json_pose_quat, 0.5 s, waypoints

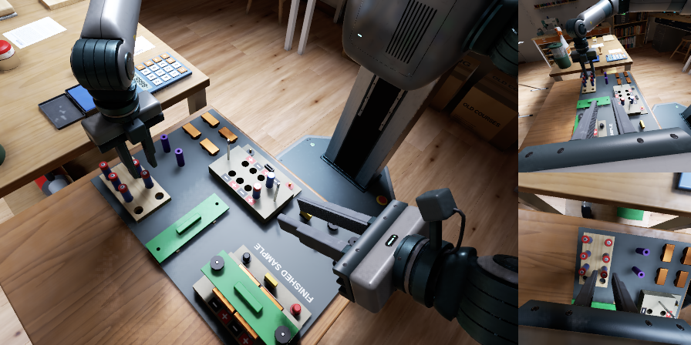R 708 -168 96, 0 0 -100, -100 -3 0, 34. L 615 169 252, 3 -84 -54, -100 -3 0, 34. Camera 825 264 662, -44 -37 -82, -73 68 8
{"right": {"position": [0.708, -0.168, 0.096], "rotation": [0.000, -0.717, 0.697, -0.001], "gripper": 0.034}, "left": {"position": [0.615, 0.169, 0.252], "rotation": [0.332, 0.629, -0.612, 0.346], "gripper": 0.034}}

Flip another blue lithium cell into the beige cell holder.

{"right": {"position": [0.710, -0.167, 0.065], "rotation": [0.001, -0.717, 0.697, -0.001]}}
